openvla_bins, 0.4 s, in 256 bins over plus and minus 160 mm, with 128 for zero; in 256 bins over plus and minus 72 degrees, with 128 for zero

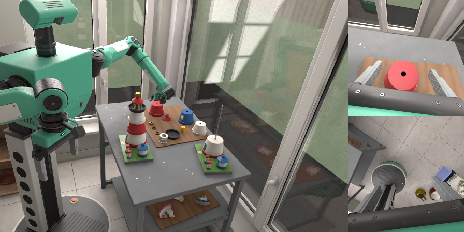R -320 131 749, -11 86 50, -36 43 -83, 110. L -109 -114 1836, -34 13 93, 93 -8 35, 102. Base. Camera 945, 11 -86 -50

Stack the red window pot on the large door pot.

128 128 128 128 128 128 255 120 145 146 128 129 127 236 128 128 128
